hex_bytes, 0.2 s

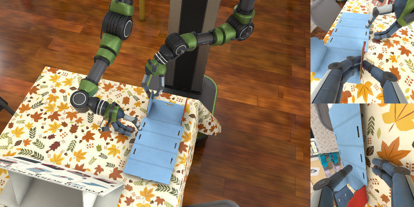R -61 1073 673, 68 71 -18, -69 70 19, 45, tips 0 -32 145, 12 31 146, -12 31 147. L 12 1036 823, -13 69 -71, -98 4 21, 0, tips 0 6 145, 12 -7 146, -12 -7 147. Base. Camera 1113, 2 80 60, 100 -3 0

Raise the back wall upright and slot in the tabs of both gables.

800800800800800800A338008008008008008008008008007E97F97B18088F57F1FFF800800800800800800800800800800800800
